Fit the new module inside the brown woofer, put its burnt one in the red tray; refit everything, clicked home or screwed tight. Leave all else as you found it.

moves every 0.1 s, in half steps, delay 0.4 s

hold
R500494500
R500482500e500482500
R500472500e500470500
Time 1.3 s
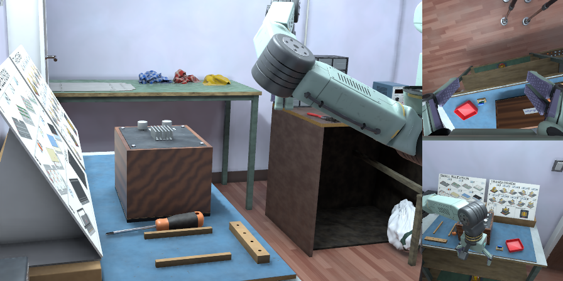C513 R548552581500600500507500400120e537519495

R500472500e498470499
R500486500e500484500
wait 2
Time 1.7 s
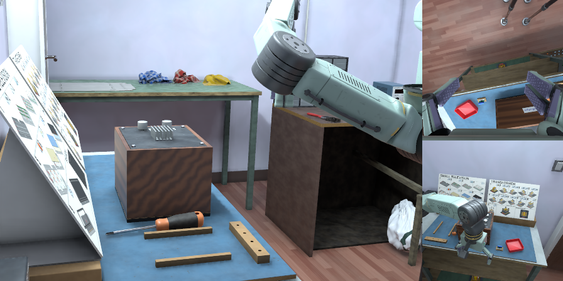C513 R548549581500600500507500400120e537517495

hold
hold
hold
B501498501
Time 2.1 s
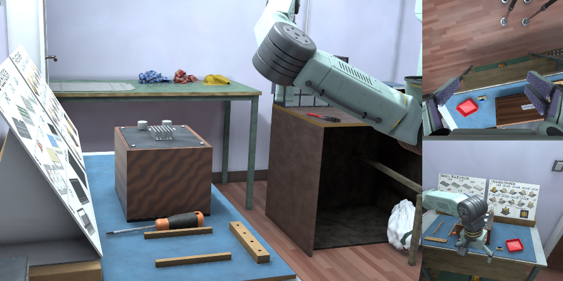C513 R548547581500600500507500400120e537513495

B502494502
B504488505
B506482507
B508477509
B509472510
B510468512
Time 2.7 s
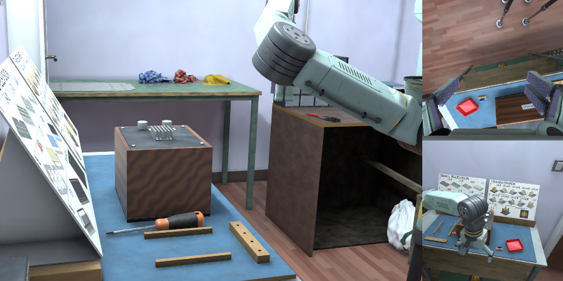C513 R547546581500600500508500400120e537513496

B512465514
B513462515
B513460515
B514458516
